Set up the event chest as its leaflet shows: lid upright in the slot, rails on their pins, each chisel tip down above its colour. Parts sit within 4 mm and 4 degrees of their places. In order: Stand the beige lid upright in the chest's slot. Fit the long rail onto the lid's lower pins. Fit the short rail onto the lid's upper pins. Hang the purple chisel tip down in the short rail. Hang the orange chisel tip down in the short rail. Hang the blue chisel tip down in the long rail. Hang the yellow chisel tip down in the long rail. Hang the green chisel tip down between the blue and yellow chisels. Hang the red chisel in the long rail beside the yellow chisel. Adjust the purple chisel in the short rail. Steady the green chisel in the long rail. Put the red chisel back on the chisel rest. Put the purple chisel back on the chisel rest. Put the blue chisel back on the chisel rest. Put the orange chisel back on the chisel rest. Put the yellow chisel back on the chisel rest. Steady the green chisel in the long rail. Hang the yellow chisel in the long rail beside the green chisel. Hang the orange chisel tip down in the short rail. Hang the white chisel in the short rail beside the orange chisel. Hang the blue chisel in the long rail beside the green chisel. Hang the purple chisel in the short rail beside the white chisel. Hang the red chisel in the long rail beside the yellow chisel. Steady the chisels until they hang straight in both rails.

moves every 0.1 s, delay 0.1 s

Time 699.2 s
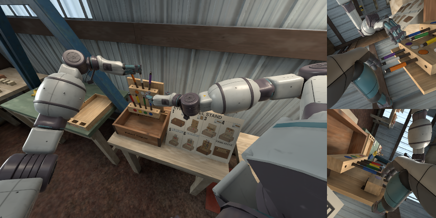C543 R493601391481525595402500480088t521504653i530612654m506613654e636548335 L452566411547524585412501548100t521502653i530382655m506382654e393598281 E468544

R500495500 L500495500
Ri499500500 Li499500500
L500500500
hold
hold
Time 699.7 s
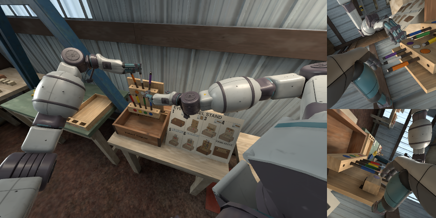C543 R493600391481525595402501480088t521504653i530612654m506613654e637547335 L452565411547524585412501548100t521502653i530381655m506382654e392597281 E468544

hold
R500494497 L495500495
R500486495 L489500490
R500473495501500500500 L479502484e485503484
R500462496502501500500 L472508480
R501452502502502500500 L465520483500500501500
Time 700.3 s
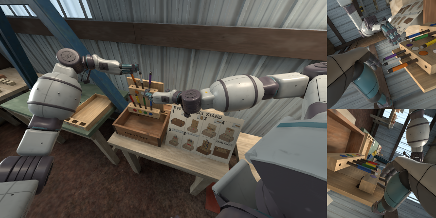C543 R493595389481524595402501480088t521504653i530612654m506613654e638547333 L448565408547524585412501548100t521502653i530382655m506382654e389598278 E468544

R502449509502503500500 L465532488
R504450516502503501500 L468539496500500500500
R505456520502504501500 L474542501
R507467524501505501500 L483542505e502512492
R507479526501505500500 L490538507e504509496
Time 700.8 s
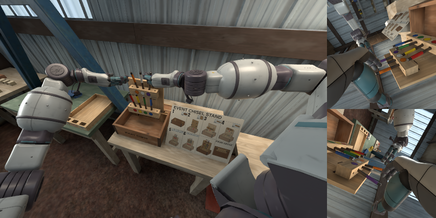C543 R495570395485521597401501484088t521504653i530612654m506613654e640543331 L432581403547524585412501548100t521502653i530382655m506382654e385605269 E468544

R506490522501504500500 L495536508e506509499
R504497515 L497533508e508508501
R502500507 L498526507e506506501
R501500503 L499516505e504503500
L500509502
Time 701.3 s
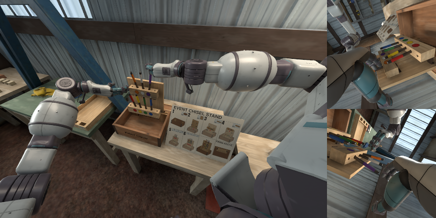C543 R498564404490520597401501490088t521504653i530612654m506613654e640542331 L429598406547524585413501548100t521502653i530382655m506382654e388609268 E468544

L500504500
hold
hold
R499503500 L500502500
R498505500 L501504501
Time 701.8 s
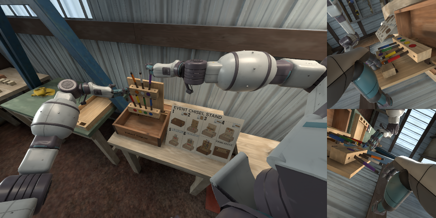C543 R498565404490520597401501490088t521504653i530612654m506613654e640542331 L429600407547524585412500548100t521502653i530382655m506382654e389609269 E468544

R497506500 L502505501
R497505500 L502504500
L501502500
R500501499
hold
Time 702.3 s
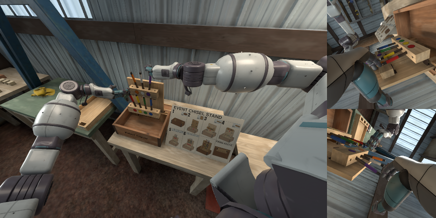C543 R497567404490520597401501490088t521504653i530612655m506613654e639542332 L429602407547524585412500548100t521502653i530382655m506382654e389610268 E468544

hold
hold
hold
hold
hold
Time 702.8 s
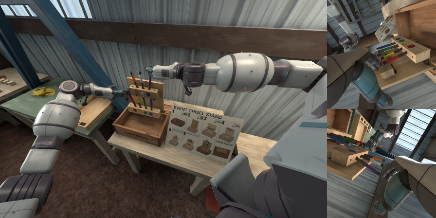C543 R497567404490520597401501490088t521504653i530612654m506613654e639542332 L429602407547524585412500548100t521502653i530382655m506382654e389610268 E468544

Ri500501500
hold
hold
hold
hold
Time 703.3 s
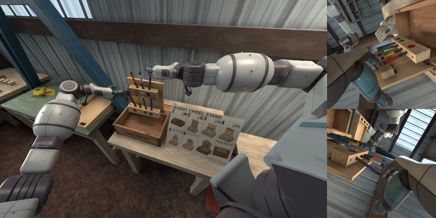C543 R497567404490520597401501490089t521504653i530612655m506613654e639542332 L429602407547524585412500548100t521502653i530382655m506382654e389610268 E468544

hold
hold
hold
hold
hold
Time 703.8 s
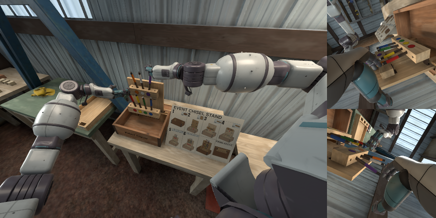C543 R497567404490520597401501490089t521504653i530612655m506613654e639542332 L429602407547524585412500548100t521502653i530382655m506382654e389610268 E468544

hold
hold
hold
hold
hold
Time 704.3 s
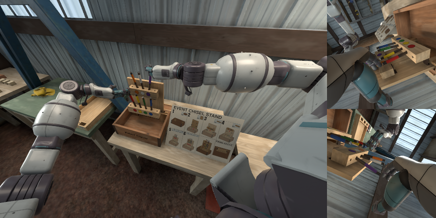C543 R497567404490520597401501490089t521504653i530612655m506613654e639542332 L429602407547524585412500548100t521502653i530382655m506382654e389610268 E468544

hold
hold
hold
hold
hold
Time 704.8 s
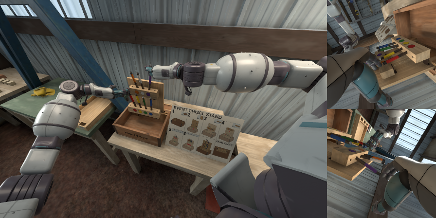C543 R497567404490520597401501490089t521504653i530612655m506613654e639542332 L429602407547524585412500548100t521502653i530382655m506382654e389610268 E468544

hold
hold
hold
hold
hold
hold
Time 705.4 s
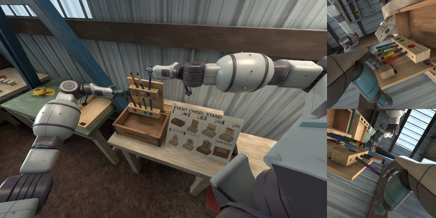C543 R497567404490520597401501490089t521504653i530612655m506613654e639542332 L429602407547524585412500548100t521502653i530382655m506382654e389610268 E468544

hold
hold
hold
hold
hold
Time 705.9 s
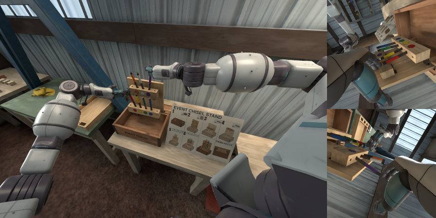C543 R497567404490520597401501490089t521504653i530612655m506613654e639542332 L429602407547524585412500548100t521502653i530382655m506382654e389610268 E468544

hold
hold
hold
hold
hold
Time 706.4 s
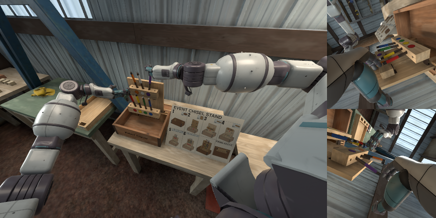C543 R497567404490520597401501490089t521504653i530612655m506613654e639542332 L429602407547524585412500548100t521502653i530382655m506382654e389610268 E468544

hold
hold
hold
hold
hold
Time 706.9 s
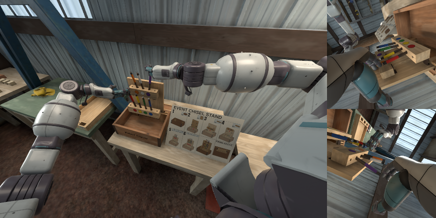C543 R497567404490520597401501490089t521504653i530612655m506613654e639542332 L429602407547524585412500548100t521502653i530382655m506382654e389610268 E468544

hold
hold
hold
hold
hold
